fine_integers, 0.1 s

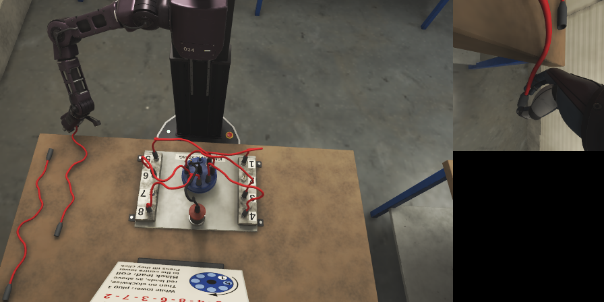R 212 -509 781, -47 -11 -87, 60 -76 -23, 34, tips 12 16 105, 20 63 106, 5 62 105, -8 33 55, -18 33 50. Base. Camera 929 41 2069, -44 6 -90, -3 100 8
21249,-50893,78079,-27840,-10549,7654,3372,1208,1626,10450,1967,6278,10551,522,6237,10498,-813,3326,5492,-1793,3291,4979,0,0,0

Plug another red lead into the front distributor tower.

21087,-51083,77745,-27654,-10446,7950,3422,1220,1632,10452,1992,6306,10544,524,6241,10495,-815,3327,5493,-1798,3300,4917,-3,7,0
